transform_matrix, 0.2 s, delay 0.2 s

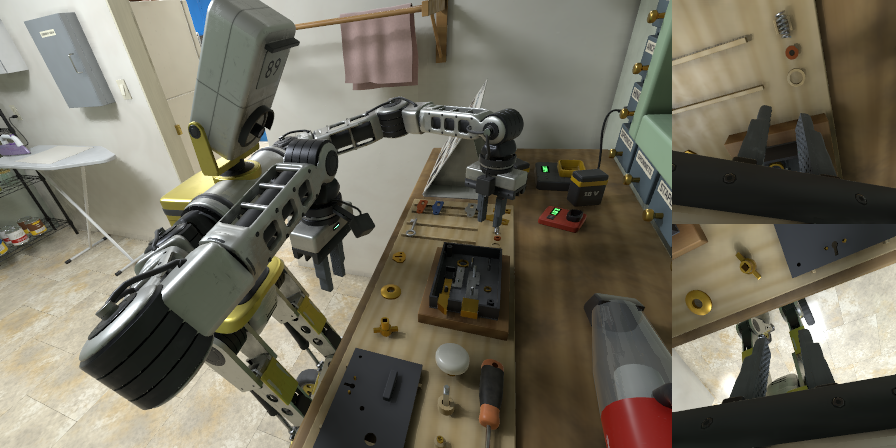R 294 -160 159, 0 0 -100, -22 -97 0, 30. L 556 157 95, -1 -2 -100, 83 -55 0, 26. Base. Camera 491 -573 539, -33 79 -52, 94 31 -14
right matrix: 0.975 -0.223 -0.001 0.294 -0.223 -0.975 0.003 -0.160 -0.002 -0.002 -1.000 0.159; gripper: 0.030
left matrix: 0.554 0.833 -0.014 0.556 0.832 -0.554 -0.024 0.157 -0.028 0.002 -1.000 0.095; gripper: 0.026
base: 0.000 0.000 0.000

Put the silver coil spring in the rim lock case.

right matrix: 0.975 -0.221 0.000 0.294 -0.221 -0.975 0.001 -0.160 -0.001 -0.001 -1.000 0.160
left matrix: 0.079 0.997 -0.001 0.582 0.997 -0.079 0.002 0.228 0.001 -0.001 -1.000 0.060
